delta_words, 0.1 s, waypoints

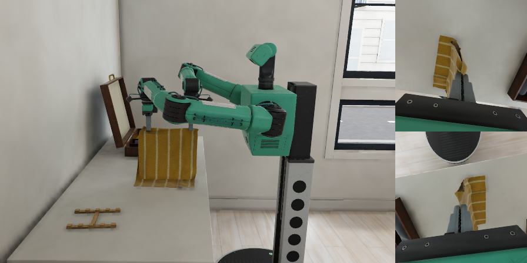R -26 421 1675, 0 100 -2, 1 -2 -100, 2. L -232 423 1674, -1 100 0, -2 0 100, 3. Base. Camera 686, 0 25 97, 100 -2 0

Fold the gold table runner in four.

R left 1 up 38 tipaway 0 open 3 L left 1 up 37 tipaway 1 open 3 B500500500
